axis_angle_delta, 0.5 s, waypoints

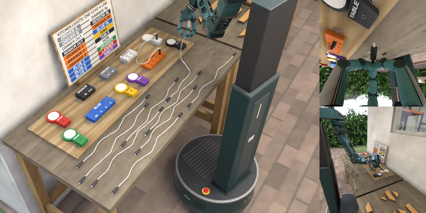R 411 -83 125, -42 45 -79, -88 -40 25, 0, tips 0 -7 136, 5 3 136, -6 3 136. Base. Camera -770 1224 1346, 51 -48 -71, -68 -74 1

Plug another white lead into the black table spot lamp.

position: 2.4 1.5 -3.4; rotation: 0.63 0.71 0.31 11.3; gripper: 2.8; thumb: 0.0 2.3 -2.3; index: -2.8 -1.6 -3.7; middle: 2.9 -1.7 -3.7
base: 0.0 0.0 0.0
